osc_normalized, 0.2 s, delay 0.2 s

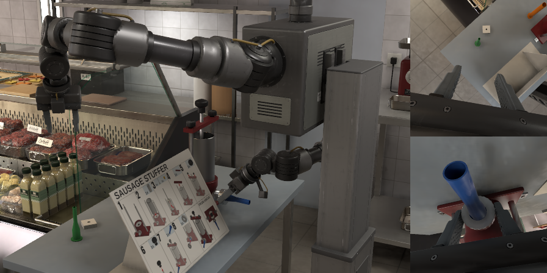R 361 -133 55, 68 7 -73, -10 99 1, 53. L 549 415 412, 24 -28 -93, -76 -65 0, 60. Base. Camera -587 1459 842, 52 -80 -29, -84 -54 0

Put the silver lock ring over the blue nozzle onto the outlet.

[0.024, 0.002, 0.001, 0.000, 0.000, 0.000, 0.21, 0.000, 0.000, 0.000, 0.000, 0.000, 0.000, -0.08, 0.000, 0.000, 0.000]
